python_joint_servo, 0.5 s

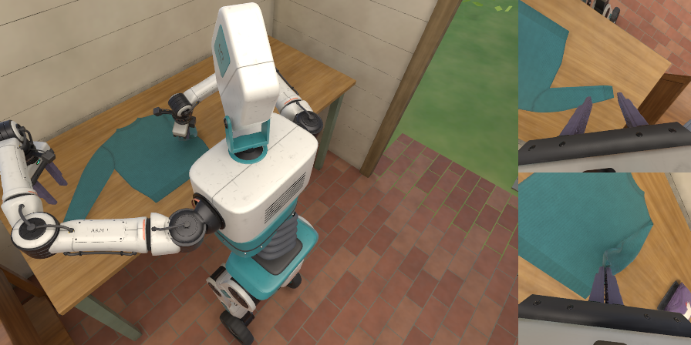R joints 103 20 -106 100 -101 84 -134, 512 -94 122, 33 -19 -92, 51 -79 35, 3. L joints 106 53 -95 71 -83 101 -123, 531 399 218, 0 0 -100, -61 79 0, 61. Torso joints 339. Base. Camera -301 388 1053, 39 -46 -79, -74 -67 2
right.servo_j([1.793, 0.343, -1.843, 1.740, -1.771, 1.473, -2.335])
right.gripper.move(0.003)
left.servo_j([1.853, 0.919, -1.656, 1.245, -1.452, 1.758, -2.153])
left.gripper.move(0.061)
torso.move(0.339)
base.move(0.000, 0.000, 0.000)

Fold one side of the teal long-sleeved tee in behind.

right.servo_j([1.717, 0.087, -1.951, 1.634, -1.886, 1.496, -2.371])
right.gripper.move(0.000)
